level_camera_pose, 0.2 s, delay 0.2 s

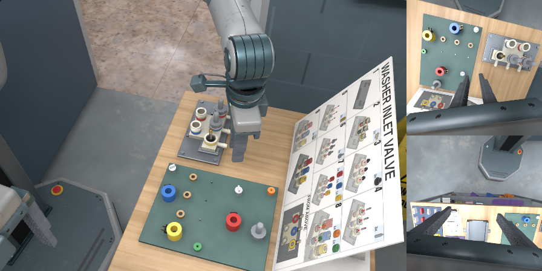R -256 538 172, 0 100 0, 36 0 93, 128. L 74 664 499, -1 100 1, -9 -1 100, 27. Camera 776, 0 78 63, 100 0 0
R436634293500600500536500593128 L519666375499600501491499600027

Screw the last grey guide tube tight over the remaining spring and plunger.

R436635293500600500536500593128 L525668352500600500419500559027
